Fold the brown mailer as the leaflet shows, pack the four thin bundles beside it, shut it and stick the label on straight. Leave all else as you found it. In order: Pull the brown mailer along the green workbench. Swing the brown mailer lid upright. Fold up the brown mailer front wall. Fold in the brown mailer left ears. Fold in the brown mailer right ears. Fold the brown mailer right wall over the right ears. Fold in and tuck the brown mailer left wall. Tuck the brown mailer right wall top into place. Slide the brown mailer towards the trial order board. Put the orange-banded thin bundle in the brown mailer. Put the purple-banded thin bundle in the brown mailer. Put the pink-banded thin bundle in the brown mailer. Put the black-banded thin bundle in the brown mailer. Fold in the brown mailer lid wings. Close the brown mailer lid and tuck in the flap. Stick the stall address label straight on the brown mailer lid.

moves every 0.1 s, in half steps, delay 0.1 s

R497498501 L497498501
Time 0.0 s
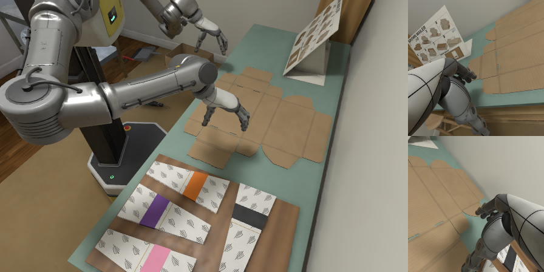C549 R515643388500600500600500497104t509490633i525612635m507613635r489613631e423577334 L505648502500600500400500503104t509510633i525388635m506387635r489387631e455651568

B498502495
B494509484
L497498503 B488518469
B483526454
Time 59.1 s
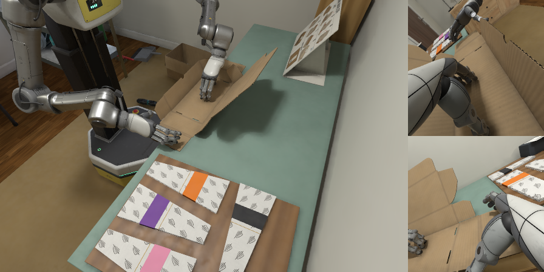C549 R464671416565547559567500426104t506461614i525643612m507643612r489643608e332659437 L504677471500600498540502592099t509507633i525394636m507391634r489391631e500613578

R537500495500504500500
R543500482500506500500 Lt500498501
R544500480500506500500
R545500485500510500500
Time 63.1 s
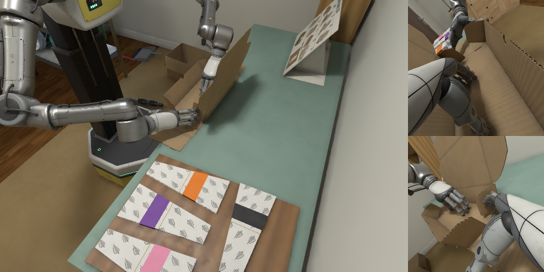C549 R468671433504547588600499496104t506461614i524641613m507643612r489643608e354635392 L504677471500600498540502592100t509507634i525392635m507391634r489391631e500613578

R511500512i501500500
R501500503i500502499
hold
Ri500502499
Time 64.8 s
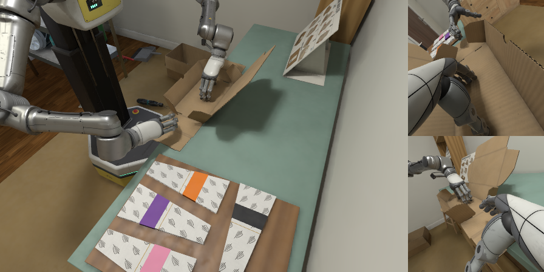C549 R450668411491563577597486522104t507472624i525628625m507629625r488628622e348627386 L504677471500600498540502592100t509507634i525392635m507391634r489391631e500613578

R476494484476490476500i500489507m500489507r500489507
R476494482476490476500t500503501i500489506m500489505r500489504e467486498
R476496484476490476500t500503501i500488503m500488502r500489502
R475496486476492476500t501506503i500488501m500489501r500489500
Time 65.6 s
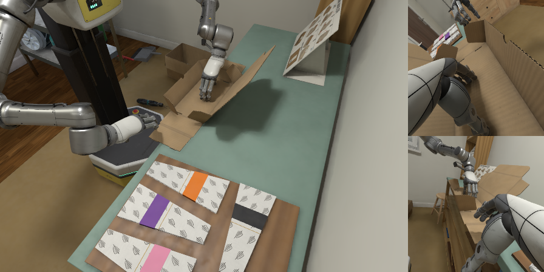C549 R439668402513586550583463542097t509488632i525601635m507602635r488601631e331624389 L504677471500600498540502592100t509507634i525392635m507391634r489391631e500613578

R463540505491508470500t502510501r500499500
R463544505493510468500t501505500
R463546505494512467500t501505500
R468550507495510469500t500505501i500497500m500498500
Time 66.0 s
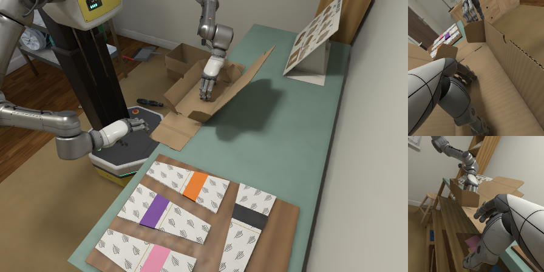C549 R432676402536583542575447541083t510500634i525599635m507599635r488599631e319632401 L504677471500600498540502592100t509507634i525392635m507391634r489391631e500613578

R474554509494510473500t500501500i500499500m500499500
R493560508496508480500t500501500i500501500
R517564507497504489500i500501500e531538529
R547552504
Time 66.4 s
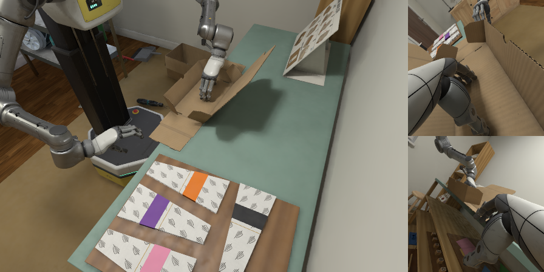C549 R428688403556575535565434538079t511503634i525598636m507598635r488599631e315643417 L504677471500600498540502592100t509507634i525392635m507391634r489391631e500613578

R568532503500500500500
R556514503
hold
R504498501m499501500
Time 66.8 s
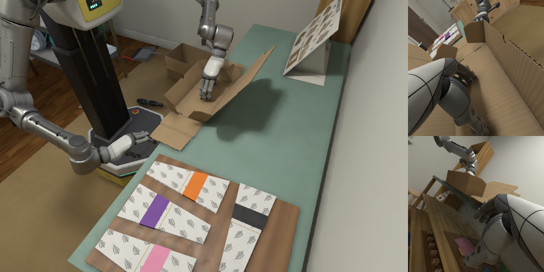C549 R439696404558574535563432537078t511504634i525598635m507598635r488599631e327648417 L504677471500600498539502592100t509507634i525392635m506391634r489391631e500613578

hold
hold
R505482497
R508458494499498502500m499502500
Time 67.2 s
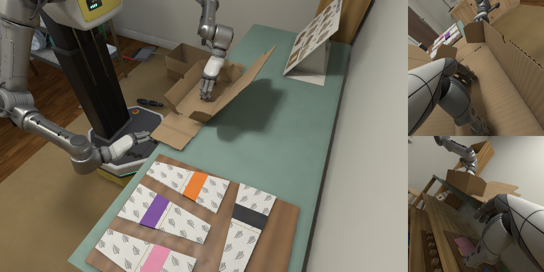C549 R440696404558574534563433538078t511504634i525598635m507598635r488599631e327649417 L504677471500600498539502592100t509507634i525392635m506391634r489391631e500613578

R510444495
R513440498500496500500m498502500
R516440503500494500500e499480470
R518440504502494501500e502478467
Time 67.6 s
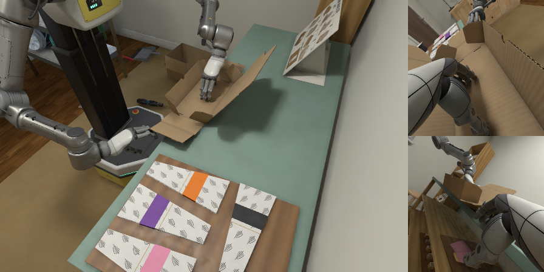C549 R441686403557574535563433540079t511504634i525598635m507599635r488599631e325646414 L504677471500600498539502592099t509507634i525392635m505391634r489391631e500613578

R521442507502492501500m498501500
R524444512502488501500
R526448517502484501500
R530452518500482500500
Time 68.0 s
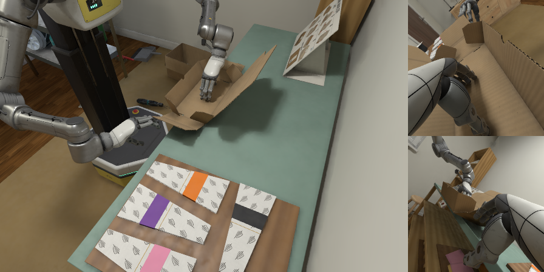C549 R446674405555574539560433544079t511504634i525598635m505599636r488599631e327641407 L504677471500600498539502592099t509507634i525392635m505391634r489391631e500613578

R534454519500482500500
R535456522500480500500m501500500r500499500
R536458526500480500500t500501500r500497500
R537462530499482502500t500509500i500495500m501498499
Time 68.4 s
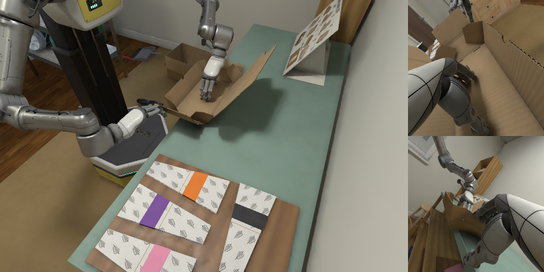C549 R452664409548574546553433552079t511504634i525598635m505598636r488599631e336639400 L504677471500600498539502592099t509507634i525392635m505391634r489391631e500613578

R538466533499482502500t501518500i499490501m500496500
R537468535497484501500t501524498i499486500m500493499
R539470537497486501500t499494500i500503500m500501501
R538472539497488501500m500504500e551490485
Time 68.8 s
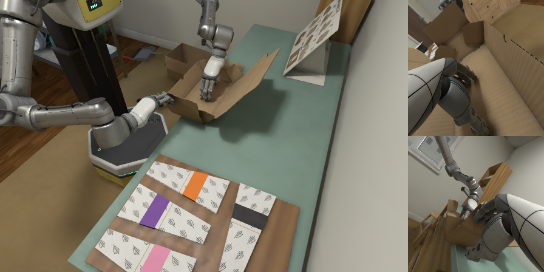C549 R460657416541575552546434559055t514520634i524589636m506593635r489597631e347637395 L504677471500600498539502592099t509507634i525392635m505391634r489391631e500613578

R535478541497488501500m500506500
R535484542497488501500
R534496544500488500500i500503499m501500500
R532506544500490500500m500499500
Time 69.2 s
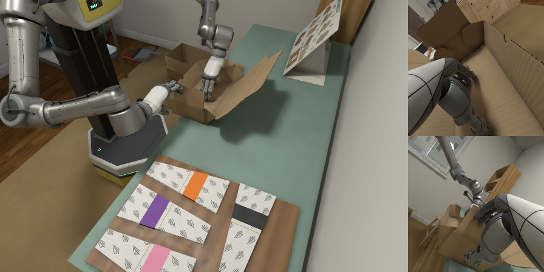C549 R468652424535577554541436565073t511506634i525594636m506597635r489597631e358636393 L504677471500600498539502592099t509507634i525392635m505391634r489391631e500613578

R528516544500494500500i500503499
R525526541500496500500
R518520531i500503500
R508510513
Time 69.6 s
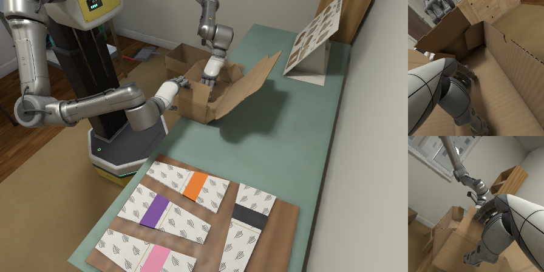C549 R474655434531576557537435567075t511506634i525596635m506596635r489597631e366639396 L504677471500600498539502592099t509507634i525392635m505391634r489391631e500613578

R501502503498500499500
Ri500500501
Rm500500501
R501502503i500497501m500498501r500498500
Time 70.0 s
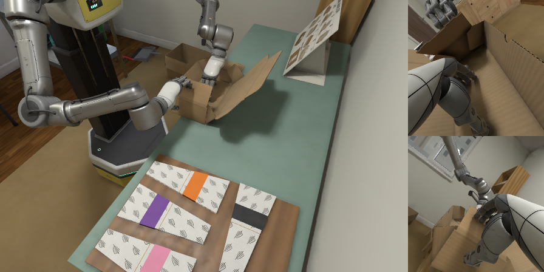C549 R475656435531576556536435567076t511506634i525598635m506596635r489597631e367639396 L504677471500600498539502592099t509507634i525392635m505391634r489391631e500613578

R505506506497500501500t501503500i500496500m500497500r500497500
R508512509495498503500i500497500m500495500r500496500
R510514509494498505500t501504500i500497500r500496500
R510516509492498506500t501504500i500496500m500495500r500495500
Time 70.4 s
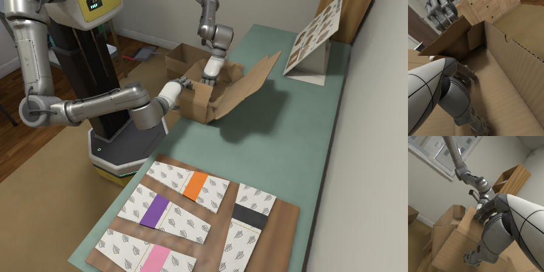C549 R476657436531577556536436568072t512508634i525595636m507595635r489594631e368639397 L504677471501600498539502592099t509507634i525392635m505391634r489391631e500613578

R508516509485498508500m500495500
R506516508477500512500t501504500i500496500r500496500
R504518508472500514500t501504500i500496500r500496500
R503520505472500514500t501504500
